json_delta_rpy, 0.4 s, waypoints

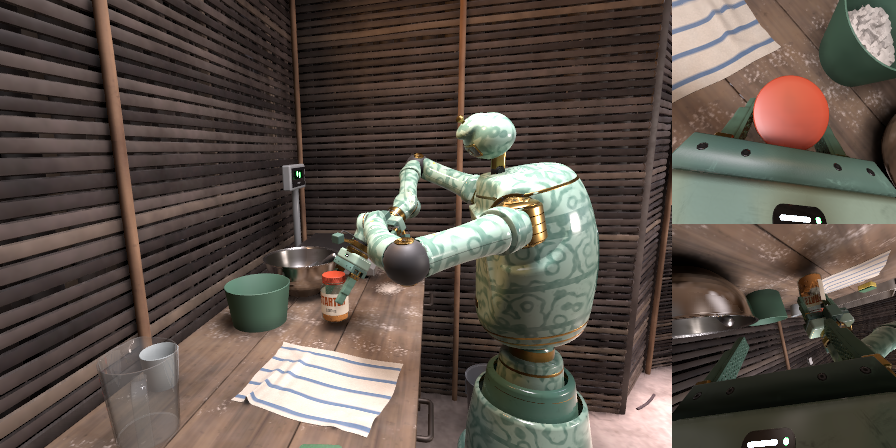R 485 16 182, 53 71 -46, -80 59 0, 106. L 543 239 92, 45 34 -82, 60 -80 0, 70. Camera 294 1183 463, 24 -95 -18, -97 -24 -4

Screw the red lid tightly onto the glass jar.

{"right": {"position": {"x": -0.2, "y": 0.2, "z": -0.2}}, "left": {"position": {"x": 96.2, "y": 117.9, "z": 19.9}, "rotation": {"roll": 0.1, "pitch": -0.2, "yaw": 0.0}, "grip": 0.55}}
